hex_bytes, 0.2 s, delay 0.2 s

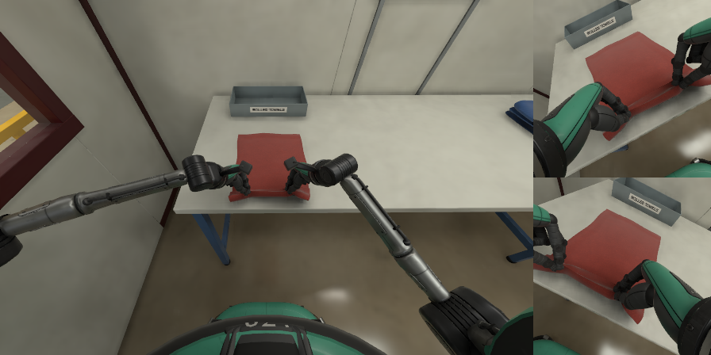R 77 495 363, -30 95 -10, -6 8 99, 0, tips 16 40 125, 24 51 126, 6 52 126, -10 43 56, -22 42 51. L -67 496 355, 31 95 -8, -8 -6 -100, 0, tips 15 -42 124, 23 -45 124, 6 -52 125, -10 -43 56, -22 -42 51. Base. Head 0 46. Camera 1340, 0 77 64, 100 0 0

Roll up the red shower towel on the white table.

8018087DC891828838FFF80080080080080080080080080080080080080080080080C7E47E37978227C6FFF800800800800800800800800800800800800800800800800800800800800
